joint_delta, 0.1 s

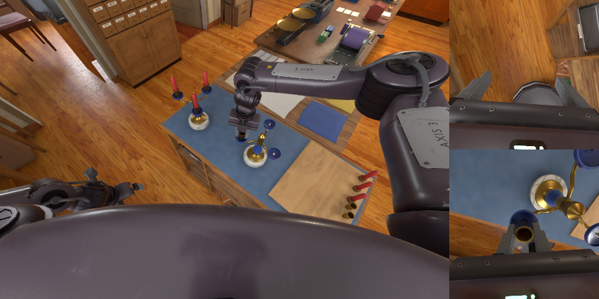R joints 92 12 -110 78 -72 5 -12, 510 -36 976, 0 -1 -100, -20 -98 1, 29. L joints 49 107 -105 137 -25 -40 -48, 233 394 921, 25 18 -95, 57 -82 -1, 110. Torso joints 848. Base. Camera 120 8 1541, 48 4 -88, 8 -100 0

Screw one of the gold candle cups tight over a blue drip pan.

R491499507492495495738472 L498495496496507498497500 T503 B500500500
